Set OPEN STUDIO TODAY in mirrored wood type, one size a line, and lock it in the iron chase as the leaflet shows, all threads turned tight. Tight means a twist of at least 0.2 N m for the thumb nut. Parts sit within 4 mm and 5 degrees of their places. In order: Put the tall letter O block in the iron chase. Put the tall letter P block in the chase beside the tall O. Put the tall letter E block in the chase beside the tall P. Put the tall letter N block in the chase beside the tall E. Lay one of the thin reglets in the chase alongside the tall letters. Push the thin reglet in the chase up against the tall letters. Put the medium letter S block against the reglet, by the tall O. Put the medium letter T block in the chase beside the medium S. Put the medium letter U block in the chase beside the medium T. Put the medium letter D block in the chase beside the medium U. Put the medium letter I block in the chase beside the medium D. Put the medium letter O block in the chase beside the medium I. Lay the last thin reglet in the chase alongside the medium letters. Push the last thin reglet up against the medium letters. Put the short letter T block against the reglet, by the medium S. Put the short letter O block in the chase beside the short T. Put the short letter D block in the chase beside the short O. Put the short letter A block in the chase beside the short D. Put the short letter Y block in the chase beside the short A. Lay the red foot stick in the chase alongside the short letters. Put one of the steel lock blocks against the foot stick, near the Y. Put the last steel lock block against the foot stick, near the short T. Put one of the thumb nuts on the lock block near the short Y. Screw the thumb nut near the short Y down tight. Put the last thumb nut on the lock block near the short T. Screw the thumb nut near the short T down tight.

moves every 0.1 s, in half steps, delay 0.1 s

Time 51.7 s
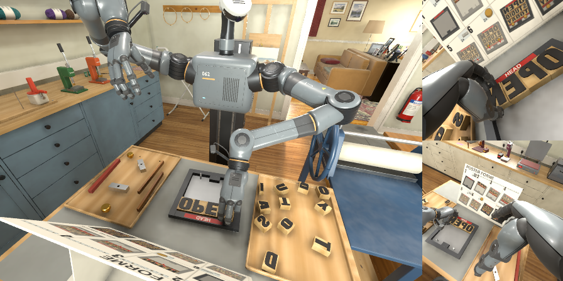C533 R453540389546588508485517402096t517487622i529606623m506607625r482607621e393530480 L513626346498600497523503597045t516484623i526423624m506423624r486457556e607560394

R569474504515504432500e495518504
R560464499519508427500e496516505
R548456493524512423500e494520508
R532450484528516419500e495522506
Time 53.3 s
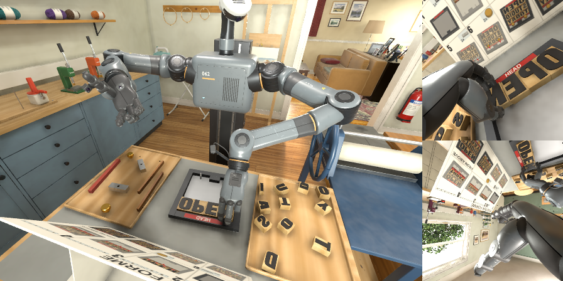C533 R439544353502466406565572475096t517487622i529606623m506607625r482607621e390547486 L513626345498600497523503597045t517484623i526423624m506423624r486457556e607560394

R464700573595562435500e501510506
R472662569583552444500
R480616547567540453500
R487580528555530459500
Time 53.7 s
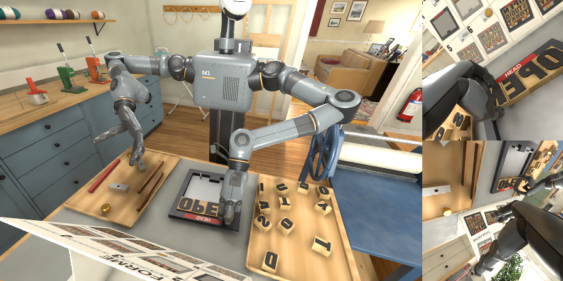C533 R429588365462540416586548484096t517487622i529606623m506607625r482607621e389549488 L513626346498600497523503597045t517484623i526423624m506423624r486457556e607559394

R499562524548524461500e502500474 Le498500499
R508550526544520463500e501496476 Le501500498
R516540529542518464500e502494477
R521530528539516464500e501498478 Le503506502
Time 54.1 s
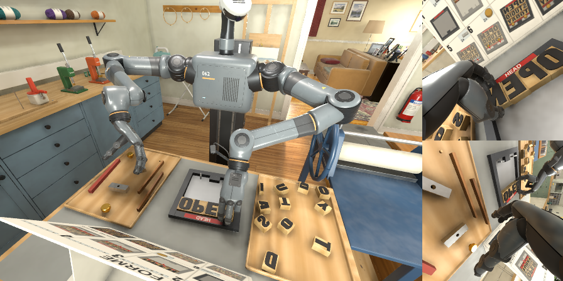C533 R429604373466577446594528481096t517487622i529606623m506607625r482607621e390550483 L513626345498600497523503597045t517484623i526423624m506423624r486457556e607559394

R527522527536514467500e501498481
R530516527534510470500e501502481
R529508524530508473500e502498484 Le498498499
R529504521526508475500e502500484
